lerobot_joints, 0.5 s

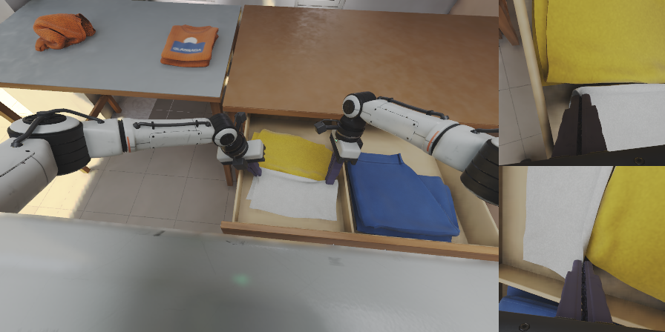R joints 63 23 -90 50 87 -84 -62, 471 -226 38, -34 0 -94, 94 -1 -34, 3. L joints 60 22 -95 77 70 -49 59, 479 14 33, 10 -34 -93, -1 -94 34, 2. Torso joints 371. Base. Head 6 60. Camera 136 7 668, 50 5 -87, 10 -100 0
{"right_j1.pos": 62.8, "right_j2.pos": 23.0, "right_j3.pos": -89.6, "right_j4.pos": 49.7, "right_j5.pos": 86.7, "right_j6.pos": -83.6, "right_j7.pos": -62.4, "right_grip.pos": 2, "left_j1.pos": 59.6, "left_j2.pos": 21.7, "left_j3.pos": -94.9, "left_j4.pos": 77.1, "left_j5.pos": 70.2, "left_j6.pos": -48.7, "left_j7.pos": 58.8, "left_grip.pos": 1, "t1.pos": 371.3, "forward.pos": 0.0, "left.pos": 0.0, "turn_left.pos": 0.0, "pan.pos": 5.6, "tilt.pos": 60.1}

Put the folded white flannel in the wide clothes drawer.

{"right_j1.pos": 62.9, "right_j2.pos": 22.5, "right_j3.pos": -89.5, "right_j4.pos": 48.7, "right_j5.pos": 86.9, "right_j6.pos": -84.1, "right_j7.pos": -62.8, "right_grip.pos": 18, "left_j1.pos": 59.8, "left_j2.pos": 21.3, "left_j3.pos": -94.9, "left_j4.pos": 76.8, "left_j5.pos": 70.2, "left_j6.pos": -49.1, "left_j7.pos": 59.0, "left_grip.pos": 12, "t1.pos": 371.3, "forward.pos": 0.1, "left.pos": 0.0, "turn_left.pos": 0.0, "pan.pos": 5.6, "tilt.pos": 60.1}
